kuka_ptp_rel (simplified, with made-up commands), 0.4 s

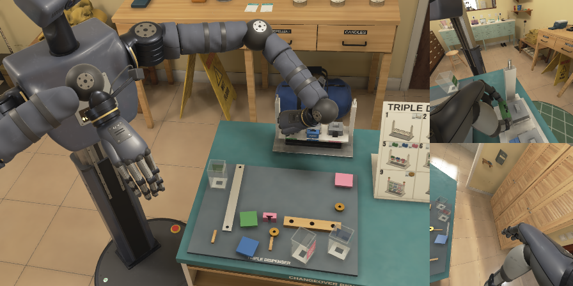R joints 112 30 -79 112 -101 97 -100, 484 -58 445, 0 0 -100, 100 0 0, 96, tips 15 -12 123, 21 106 124, 4 106 125, -13 107 122, -28 104 102. L joints 77 63 -105 69 102 -109 -126, 361 525 114, -31 40 -87, 78 63 1, 21, tips 15 -22 124, 15 -72 125, 7 -45 63, -10 -43 56, -22 -42 51. Torso joints 836. Base. Camera 1115 -274 1123, -60 39 -70, 63 77 -12

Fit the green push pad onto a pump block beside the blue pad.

L: PTP_REL {A1 -0.73, A2 -0.60, A3 -0.26, A4 -0.52, A5 -0.46, A6 0.09, A7 -0.88}
L: GRIP(6.1)
